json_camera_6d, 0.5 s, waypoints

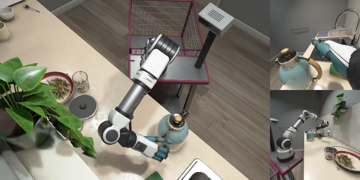R 100 215 941, 53 4 85, 68 57 -45, 0, tips 65 96 79, 23 81 105, 4 84 111, -14 78 106. Camera 1099, 5 -54 -84
{"arm": {"position": [0.100, 0.215, 0.941], "rotation": [0.504, -0.819, -0.274, 0.684, 0.573, -0.452], "gripper": 0.000, "thumb": [0.065, 0.096, 0.079], "index": [0.023, 0.081, 0.105], "middle": [0.004, 0.084, 0.111], "ring": [-0.014, 0.078, 0.106]}}

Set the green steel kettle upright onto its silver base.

{"arm": {"position": [0.114, 0.206, 0.993], "rotation": [0.516, -0.811, -0.276, 0.678, 0.584, -0.446], "gripper": 0.000, "thumb": [0.065, 0.096, 0.079], "index": [0.023, 0.081, 0.105], "middle": [0.004, 0.084, 0.111], "ring": [-0.014, 0.078, 0.106]}}
